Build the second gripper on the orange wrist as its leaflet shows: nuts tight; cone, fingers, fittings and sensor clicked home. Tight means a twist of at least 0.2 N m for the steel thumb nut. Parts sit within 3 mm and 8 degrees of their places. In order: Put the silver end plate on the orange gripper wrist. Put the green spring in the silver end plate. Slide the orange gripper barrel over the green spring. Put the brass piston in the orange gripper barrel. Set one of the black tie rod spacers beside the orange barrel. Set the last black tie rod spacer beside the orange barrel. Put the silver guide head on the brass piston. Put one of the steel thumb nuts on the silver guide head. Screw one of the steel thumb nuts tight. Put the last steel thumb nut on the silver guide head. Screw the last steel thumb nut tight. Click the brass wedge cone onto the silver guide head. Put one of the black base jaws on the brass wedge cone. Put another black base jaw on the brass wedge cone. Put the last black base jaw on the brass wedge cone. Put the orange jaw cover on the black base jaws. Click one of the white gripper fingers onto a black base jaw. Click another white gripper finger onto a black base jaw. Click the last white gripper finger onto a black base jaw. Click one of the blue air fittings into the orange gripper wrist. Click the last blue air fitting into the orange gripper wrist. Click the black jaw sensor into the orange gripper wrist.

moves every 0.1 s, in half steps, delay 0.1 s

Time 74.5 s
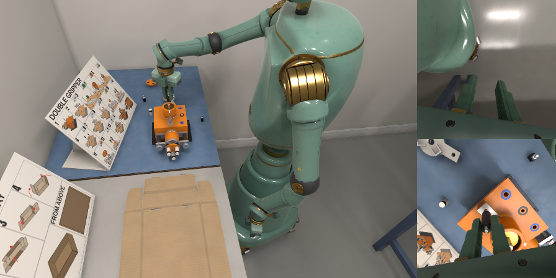C546 R467675479500600500593500464014e516634530 L565792383500600499492499400030e587670370

R500512500
R502510501
R502510501
R500510500
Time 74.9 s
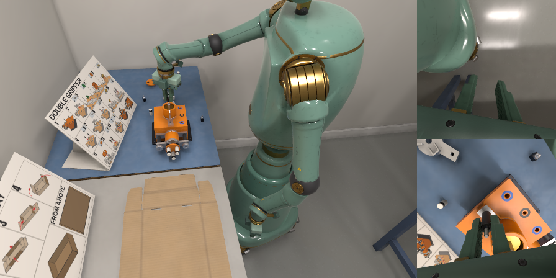C546 R467678479500600500593500464014e517636530 L565792383500600499492499400030e587670370

R500510500
R500506500
hold
hold
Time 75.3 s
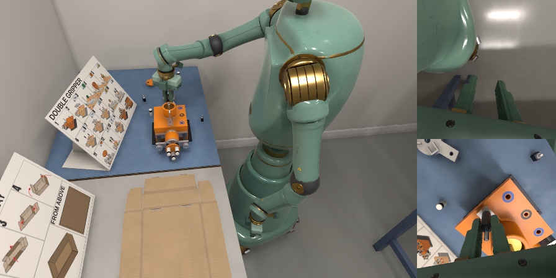C546 R467679479500600500593500464014e517637530 L565792383500600499492499400030e587670370

R500500500
hold
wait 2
R500500500500500500510
R500500500500500500508
